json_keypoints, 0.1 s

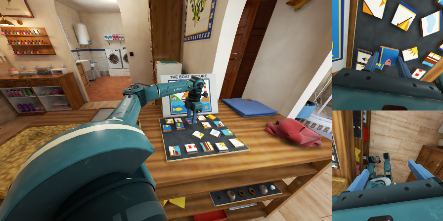R 357 -214 398, 0 0 -100, 0 -100 0, 110. L 498 449 75, 0 0 -100, -28 -96 0, 49. Base. Head 57 30. Camera 79 76 441, 47 73 -50, 84 -55 0
{"right": {"points": [357.3, -214.5, 518.2, 357.3, -149.5, 398.2, 357.3, -279.5, 398.2]}, "left": {"points": [498.2, 448.4, 194.6, 488.3, 415.4, 74.6, 507.5, 481.9, 74.6]}, "base": [0.0, 0.0, 0.000], "head": [0.994, 0.523]}

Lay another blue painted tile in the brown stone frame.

{"right": {"points": [357.1, -214.5, 518.2, 357.1, -149.4, 398.2, 357.1, -279.4, 398.2]}, "left": {"points": [459.0, 480.8, 225.4, 458.7, 449.3, 105.4, 458.9, 512.7, 105.5]}, "base": [0.1, 0.0, 0.000]}
